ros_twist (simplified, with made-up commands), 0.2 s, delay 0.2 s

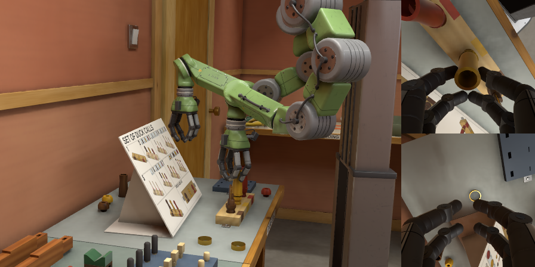R 448 -293 1007, 0 0 -100, -91 42 0, 14, tips 18 -15 147, 18 15 147, -18 15 147, -18 -15 147. L 261 -29 934, 2 -1 -100, -64 76 -2, 21, tips 18 18 147, 18 -19 147, -18 -7 143, -18 8 143. Base. Camera 230 1471 1301, 9 -98 -15, -100 -9 3

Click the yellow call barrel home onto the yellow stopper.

right_twist: {linear: {x: 0.000, y: 0.000, z: 0.000}, angular: {x: 0.00, y: 0.00, z: 0.00}}
right_gripper: {position: 0.014}
right_thumb: {thumb_x: 0.000, thumb_y: 0.000, thumb_z: 0.000}
right_index: {index_x: 0.000, index_y: 0.000, index_z: 0.000}
right_middle: {middle_x: 0.000, middle_y: 0.000, middle_z: 0.000}
right_ring: {ring_x: 0.000, ring_y: 0.000, ring_z: 0.000}
left_twist: {linear: {x: -0.003, y: -0.004, z: 0.002}, angular: {x: 0.00, y: 0.00, z: 0.00}}
left_gripper: {position: 0.023}
left_thumb: {thumb_x: 0.000, thumb_y: 0.019, thumb_z: 0.004}
left_index: {index_x: 0.000, index_y: -0.023, index_z: 0.006}
left_middle: {middle_x: 0.000, middle_y: -0.015, middle_z: 0.004}
left_ring: {ring_x: 0.000, ring_y: 0.015, ring_z: 0.004}
cmd_vel: {linear: {x: 0.000, y: 0.000}, angular: {z: 0.00}}
